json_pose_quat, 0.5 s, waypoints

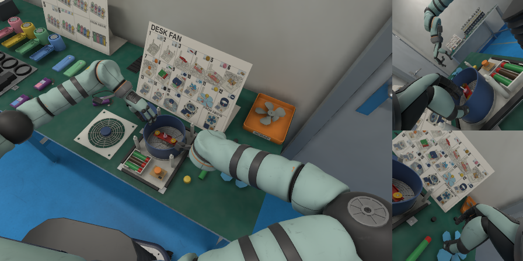R 457 -295 133, 0 0 -100, 96 -29 0, 26, tips 13 12 105, 13 66 106, 5 37 62. L 543 -44 99, -7 -23 -97, 28 93 -24, 23, tips 12 -21 104, 18 -57 106, 4 -57 106. Base. Camera 127 -276 738, 54 7 -84, 19 -98 4
{"right": {"position": [0.457, -0.295, 0.133], "rotation": [0.000, 0.802, 0.597, 0.000], "gripper": 0.026, "thumb": [0.013, 0.012, 0.105], "index": [0.013, 0.066, 0.106], "middle": [0.005, 0.037, 0.062]}, "left": {"position": [0.543, -0.044, 0.099], "rotation": [0.016, -0.144, -0.982, 0.121], "gripper": 0.023, "thumb": [0.012, -0.021, 0.104], "index": [0.018, -0.057, 0.106], "middle": [0.004, -0.057, 0.106]}, "base": [0.000, 0.000, 0.000]}

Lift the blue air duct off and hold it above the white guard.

{"right": {"gripper": 0.027, "thumb": [0.013, 0.013, 0.105]}, "left": {"position": [0.543, -0.046, 0.082], "thumb": [0.012, -0.021, 0.105]}}
